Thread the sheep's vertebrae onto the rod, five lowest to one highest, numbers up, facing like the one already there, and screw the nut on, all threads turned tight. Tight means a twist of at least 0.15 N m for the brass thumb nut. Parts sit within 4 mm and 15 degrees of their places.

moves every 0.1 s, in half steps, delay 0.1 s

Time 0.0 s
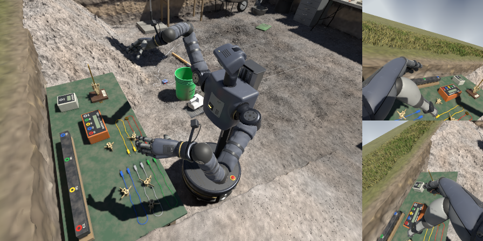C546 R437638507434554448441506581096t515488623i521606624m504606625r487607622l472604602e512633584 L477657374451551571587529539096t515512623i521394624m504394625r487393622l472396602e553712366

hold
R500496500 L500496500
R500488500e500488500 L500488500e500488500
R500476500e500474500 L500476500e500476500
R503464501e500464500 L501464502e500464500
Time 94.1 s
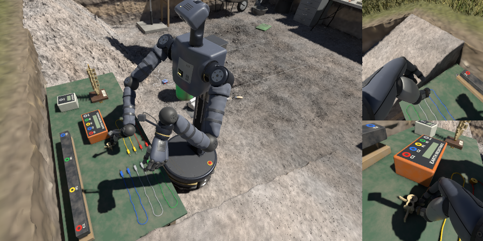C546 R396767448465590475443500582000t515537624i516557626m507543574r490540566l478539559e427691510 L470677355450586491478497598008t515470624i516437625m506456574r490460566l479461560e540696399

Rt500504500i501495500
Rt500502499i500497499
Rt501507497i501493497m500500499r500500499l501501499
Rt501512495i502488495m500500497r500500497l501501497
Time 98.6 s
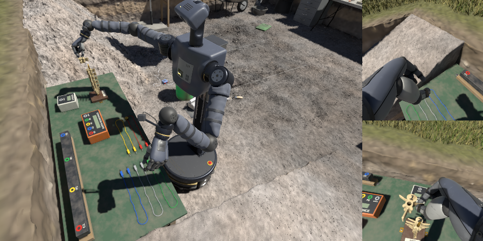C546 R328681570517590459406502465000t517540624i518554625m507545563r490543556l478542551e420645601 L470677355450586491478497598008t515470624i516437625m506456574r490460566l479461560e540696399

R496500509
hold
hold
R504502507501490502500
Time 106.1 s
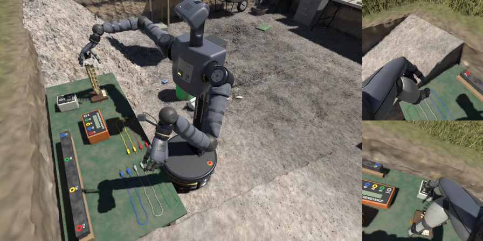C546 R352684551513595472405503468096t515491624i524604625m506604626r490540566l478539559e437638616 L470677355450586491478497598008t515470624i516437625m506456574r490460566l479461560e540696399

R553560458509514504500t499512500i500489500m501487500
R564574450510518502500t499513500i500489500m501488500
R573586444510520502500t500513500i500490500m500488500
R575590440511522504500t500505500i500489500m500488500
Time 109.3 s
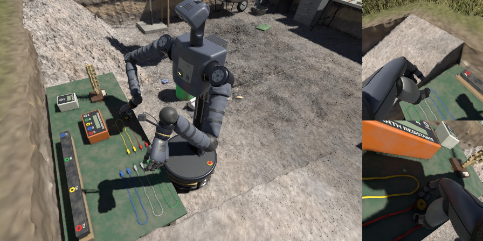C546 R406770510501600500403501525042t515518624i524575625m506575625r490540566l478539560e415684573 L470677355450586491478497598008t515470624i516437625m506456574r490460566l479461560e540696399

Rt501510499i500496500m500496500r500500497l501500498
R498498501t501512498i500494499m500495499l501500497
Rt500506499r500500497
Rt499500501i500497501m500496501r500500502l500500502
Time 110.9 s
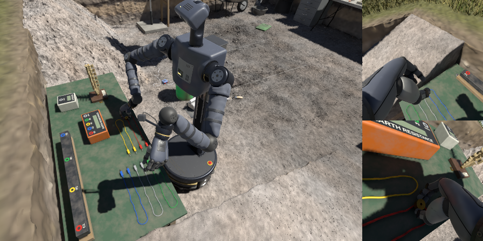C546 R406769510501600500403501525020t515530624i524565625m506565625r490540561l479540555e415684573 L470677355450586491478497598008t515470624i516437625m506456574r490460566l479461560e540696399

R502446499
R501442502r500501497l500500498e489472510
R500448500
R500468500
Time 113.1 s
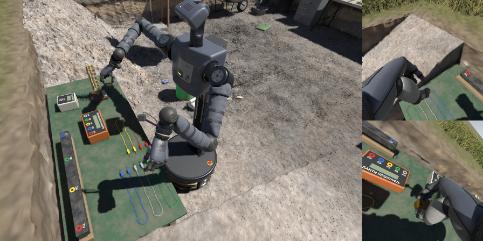C546 R377704536500600500408500461020t515530624i524565626m507565625r490542556l478542551e438637616 L470677355450586491478497598008t515470624i516437625m506456574r490460566l479461560e540696399

R419434571498462501500
R417442575500462500500
R415448576500462500500
R413456577498462501500
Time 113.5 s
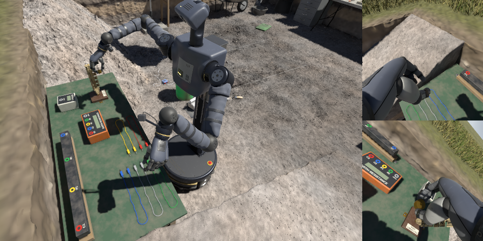C546 R362692549500600499420499440020t515530624i524565626m507565625r490542556l478542551e440636618 L470677355450586491478497598008t515470624i516437625m506456574r490460566l479461560e540696399

R411466578499462503500
R417478575501464502500
R427488565501470502500
R443496551501478502500
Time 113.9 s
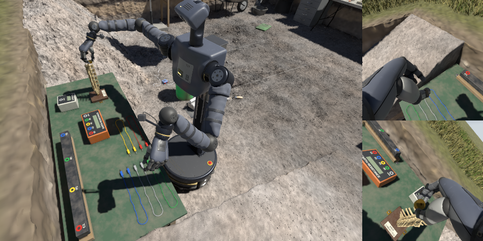C546 R341684567500600498441498419020t515530624i524565626m507565625r490542556l478542551e427642609 L470677355450586491478497598008t515470624i516437625m506456574r490460566l479461560e540696399

R459500538501484502500
R479500521503490501500
hold
hold
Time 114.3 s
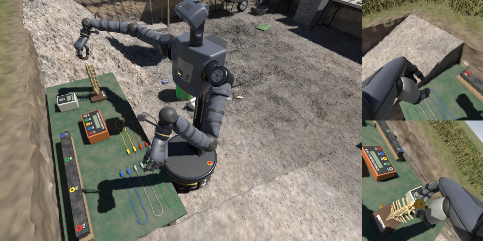C546 R334684574500600498450498413020t515530624i524565626m507565625r490542556l478542551e421645602 L470677355450586491478497598008t515470624i516437625m506456574r490460566l479461560e540696399

R501500502
hold
R500504500
R505522497499500498500
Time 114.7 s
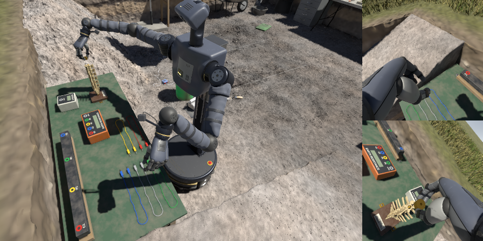C546 R334684574500600498450498413020t515530624i524565626m507565625r490542556l478542551e421645602 L470677355450586491478497598008t515470624i516437625m506456574r490460566l479461560e540696399

R509540496
R507538496
R504526498
R499516498
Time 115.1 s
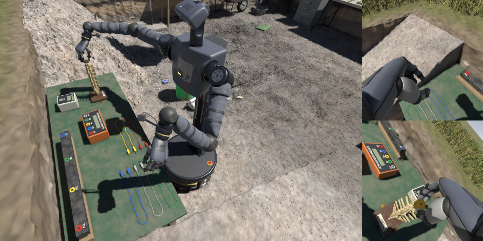C546 R335691573501600498450499413020t515530624i524565626m507565625r490542556l478542551e422645604 L470677355450586491478497598008t515470624i516437625m506456574r490460566l479461560e540696399

R499512498
R502510499
R502510499500506500500
R501506502500536500500
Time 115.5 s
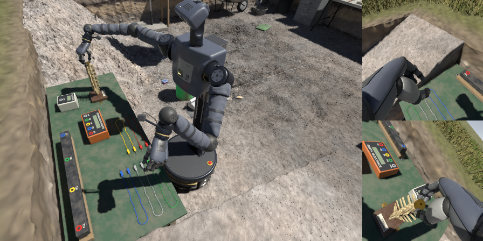C546 R335694573501600498450499413020t515530624i524565626m507565625r490542556l478542551e423645604 L470677355450586491478497598008t515470624i516437625m506456574r490460566l479461560e540696399

R504502503500566500500
R504502503500580500500
R504502503500580500500t502510498i499494498m499494498r500501500
R503502501500576500500
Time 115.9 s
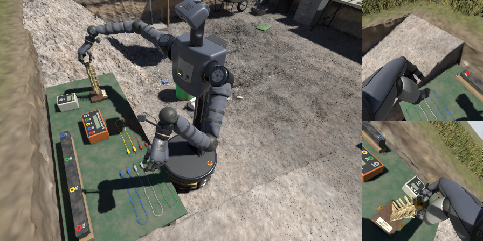C546 R335694573500600498416499445020t514530624i524565626m507565625r490542556l478542551e431640612 L470677355450586491478497598008t515470624i516437625m506456574r490460566l479461560e540696399

R504504500500574500500e512494510
R504502500500578500500
R504502500500580500500
R504502498502588499500
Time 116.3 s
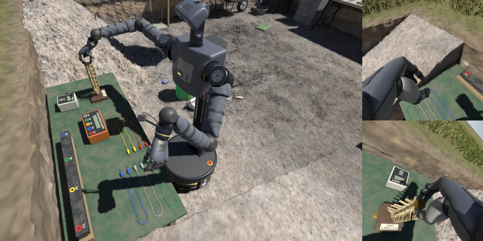C546 R336694573499600498400499498020t515531624i524566626m506565625r490543556l478542551e432640612 L470677355450586491478497598008t515470624i516437625m506456574r490460566l479461560e540696399

R504502498502602499500
R502502499503610501500
R502502499502612499500
R504502498502584499500
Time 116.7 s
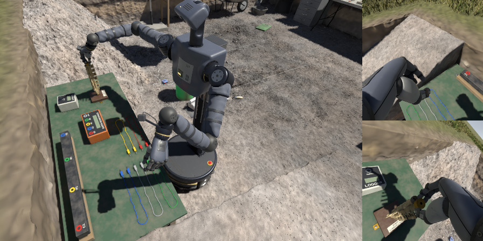C546 R336694572497600499425498566020t516531624i524566626m506565625r490543556l478542551e421648602 L470677355450586491478497598008t515470624i516437625m506456574r490460566l479461560e540696399

R504502498502540499500
hold
hold
Rt500508498i499492498
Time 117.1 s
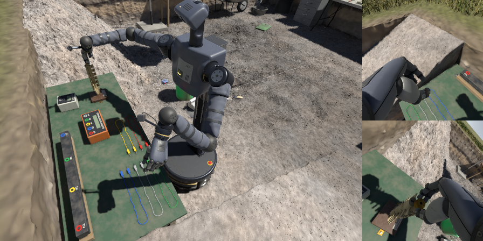C546 R336694572497600500446498584020t516531624i524566626m506565625r490543556l478542551e417650598 L470677355450586491478497598008t515470624i516437625m506456574r490460566l479461560e540696399

Rt500504499i499496499m500498499
Rt499500500i500501500m500501500
Rt500498500i500502500m500502500
Rt500497500i500503500m500503500
Rt500496500i500503500m500504500
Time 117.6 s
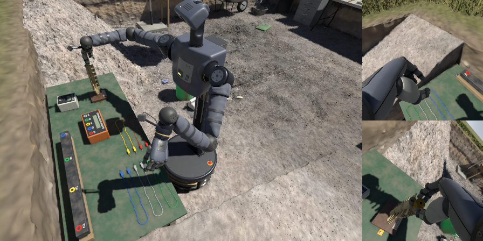C546 R336695572498600501446498584023t516530624i525569626m506567625r490543556l478542551e417650598 L470677355450586491478497598008t515470624i516437625m506456574r490460566l479461560e540696399

Rt500491500i499508500m500508500r500499502l500499502
Rt499489500i499508500m500509500r500497504
Ri500505500r500498506l501498505
Rt499495500r500500504l500499503
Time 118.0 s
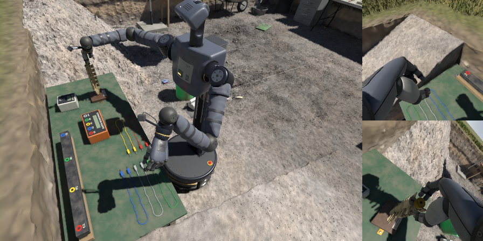C546 R336695572498600501446498584042t516520624i524577626m506576625r490541559l478541553e417650598 L470677355450586491478497598008t515470624i516437625m506456574r490460566l479461560e540696399

Rr500500503
Rr500500502l501499503
Rr500500502
R492500511499500498500t500497500i500503500m500503500r500500502l501499503
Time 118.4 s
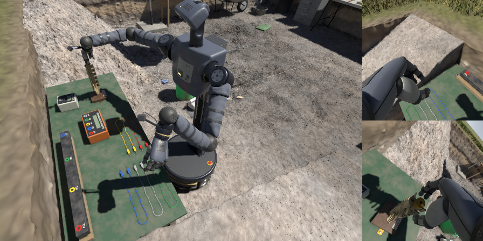C546 R336695572498600501446498584046t515516624i524577626m506577626r490541564l479539558e417650598 L470677355450586491478497598008t515470624i516437625m506456574r490460566l479461560e540696399

R478502529498500496500r500500502e493492495
R471502528498502496500l500500501e489494487
R470500512e486502480
R472500507e485510479
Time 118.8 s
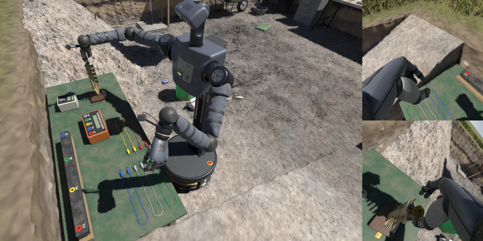C546 R331695576500600499446501584057t514508624i524580626m506580626r490541566l479539559e416649595 L470677355450586491478497598008t515470624i516437625m506456574r490460566l479461560e540696399

R476500514t502506500e491508487
R483502524502500499500t501508500e498498496
R494500532t500510500e505498506
R508500534t497511500e511496517
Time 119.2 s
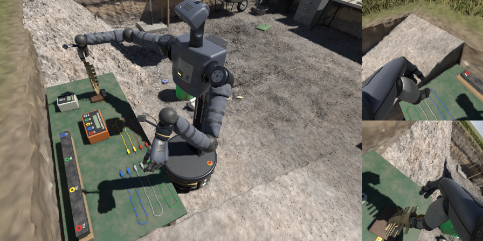C546 R327695579501600500446501584057t521509625i524580626m506580626r490541566l479539559e414650593 L470677354450586491478497598008t515470624i516437625m506456574r490460566l479461560e540696399

R521500530t494510500
R529500519t490509500
R535500512t489507500
R534500505t483505500 L503496505
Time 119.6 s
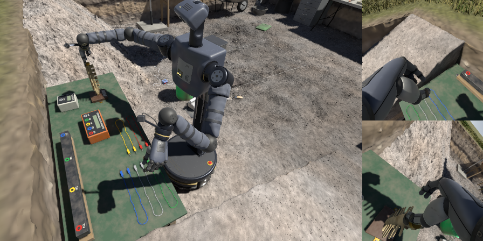C546 R330695580500600499447501585048t532518624i524580626m506580626r490541566l479539559e417649597 L470677354450586491478497597008t515470624i516437625m506456574r490460566l479461560e540696399

R532502497t479501500
R523502488t476497500
R514500484t473492500
R502500486t471487500
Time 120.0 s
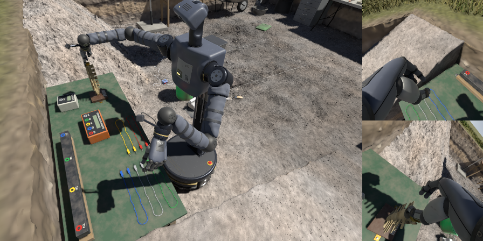C546 R332695577500600499447501585043t529523623i524580626m506580626r490541566l479539559e416649597 L469677355450586491478497598008t515470624i516437625m506456574r490460566l479461560e540696399

R490500494t472488499 L509498500
R481500507t477497497
R478502518
R483502524t494507499 L498500501
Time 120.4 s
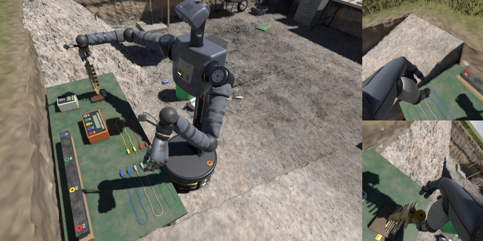C546 R330695577501600500447501584060t500505622i524580626m506580626r490541566l479539559e415650594 L470677355450586491478497598008t515470624i516437625m506456574r490460566l479461560e540696399

R491500531t503511501 L500500500
R502500535t509515502
R510500533t515517502
R518504518t517516502 L494498505
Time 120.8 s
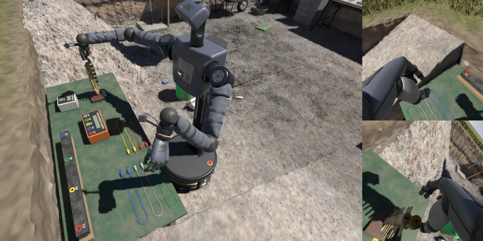C546 R330694582501600500446500584052t500513622i524580626m506580626r490541566l479539559e416650596 L471677355450586491478497598008t515470624i516437625m506456574r490460566l479461560e540696399

R522504500t514509501
R523498484t509499502 L503502496
R519498475t507495502
R505500470t506491502
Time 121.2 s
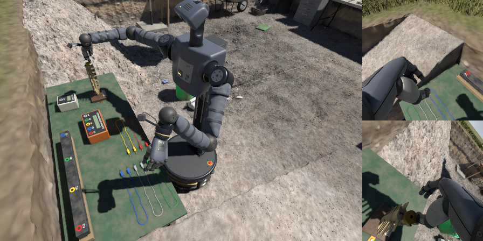C546 R334695582501600500446500584043t511522623i524580626m506580626r490541566l479539559e418649599 L470677355450586491478497598008t515470624i516437625m506456574r490460566l479461560e540696399

R491500469t507491501
R478500473t508492500
R471502483t510497500
R471502501 L496500497
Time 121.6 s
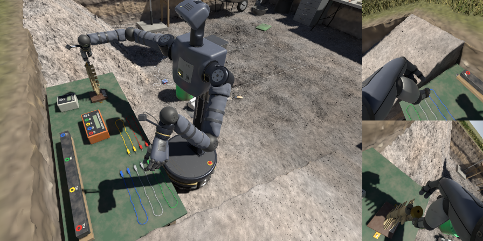C546 R332695576501600500446500584057t515508624i524580626m506580626r490541566l479539559e416650596 L471677355450586491478497598008t515470624i516437625m506456574r490460566l479461560e540696399

R477500516t503503500 L498498501
R487498524t498503500
R496498529t496504500
R507498528t494505500
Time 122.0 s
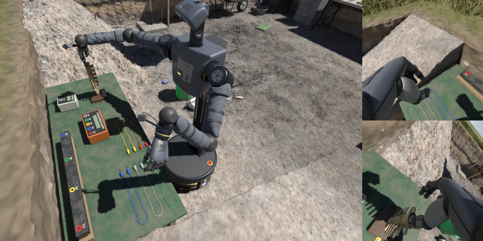C546 R328695579501600500446500584055t522511625i524580626m506580626r490541566l479539559e414651593 L470677354450586491478497598008t515470624i516437625m506456574r490460566l479461560e540696399

R521500523t492504500
R529500519
R537500511t485501500 L503496505
R537502497t482495500
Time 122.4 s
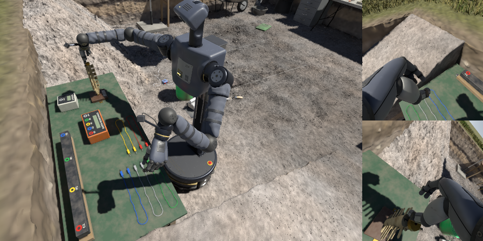C546 R331695583500600500447500585040t527526623i524580626m506580626r490541566l479539559e417649598 L469677355450586491478497598008t515470624i516437625m506456574r490460566l479461560e540696399

R530502479t481488500
R511502463500496500500t488485500 L504502496
R493502463t495491500 L501504493
R496502466501498502500t504498501
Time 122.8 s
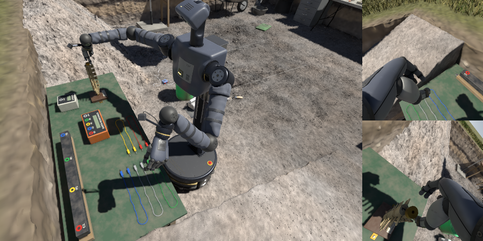C546 R334695579500600500446500584053t507513624i524580626m506580626r490541566l479539559e418649599 L470677355450586491478497598008t515470624i516437625m506456574r490460566l479461560e540696399

R514498466502500504500t508501501
R524496477502500504500 L502498504
hold
Rt501501500
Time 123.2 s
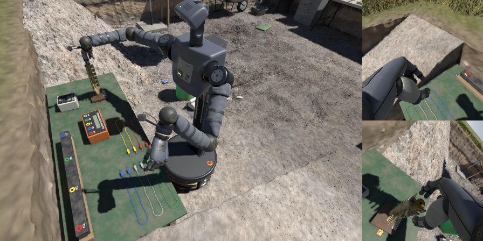C546 R337694573498600501446498584053t514512625i524580626m506580626r490541566l479539559e417650598 L470677355450586491478497598008t515470624i516437625m506456574r490460566l479461560e540696399

R499502498500500500500 L497500499
hold
R501500502
R493500513499500498500
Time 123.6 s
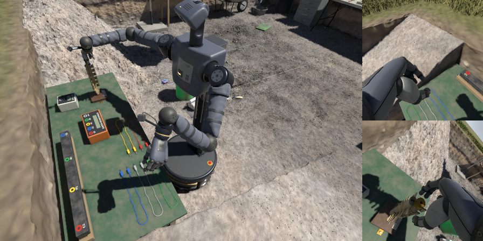C546 R336695572498600501446498584053t514513625i524580626m506580626r490541566l479539559e417650598 L470677355450586491478497598008t515470624i516437625m506456574r490460566l479461560e540696399

R479500526498500496500
R470502526498500496500
R470502511
R473500504
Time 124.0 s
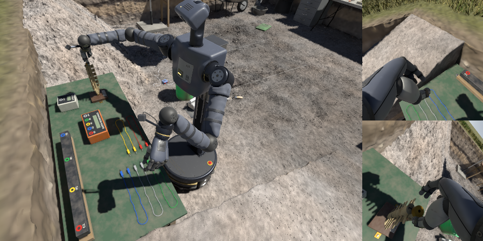C546 R331695576501600500446500584057t513508624i524580626m506580626r490541566l479539559e416651595 L470677355450586491478497598008t515470624i516437625m506456574r490460566l479461560e540696399

R475498512t503506500
R482500522t503508500
R493500530t501510500
R505500533t498511500
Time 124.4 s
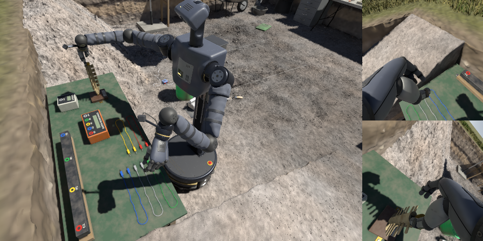C546 R327695578500600500446500584058t521508625i524580626m506580626r490541566l479539559e414651593 L470677354450586491478497598008t515470624i516437625m506456574r490460566l479461560e540696399

R516500532t494511499
R525498523t491509499
R532498515t490509499
R533500508t485507500
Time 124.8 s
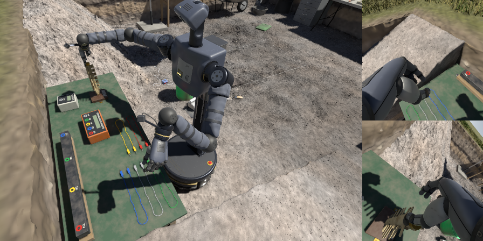C546 R330695580499600499446500584050t532516624i524580626m506580626r490541566l479539559e417650597 L470677354450586491478497597008t515470624i516437625m506456574r490460566l479461560e540696399

R534500501t481504500 L504496504
R528500493501498497500t477500501
R518500487t474495501 L506496504
R508500485t471490501
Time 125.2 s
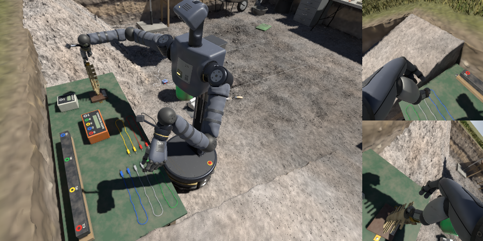C546 R332695578500600499447501585040t532525623i524580626m506580626r490541566l479539559e417650597 L469677354450586491478497598008t515470624i516437625m506456574r490460566l479461560e540696399

R498498487t471488500e488500486 L510496502
R487500500t472494497
R477500512t483500497
R478502518t492504498 L499500503
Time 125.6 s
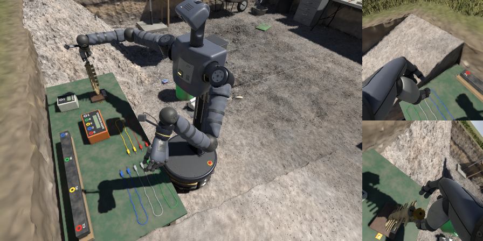C546 R331695576501600499447501585058t501508622i524580626m506580626r490541566l479539559e415650595 L470677355450586491478497598008t515470624i516437625m506456574r490460566l479461560e540696399

R482500522t498509499
R492498529t505513501 L500500500
R501498533t511515502
R508502525t516515503
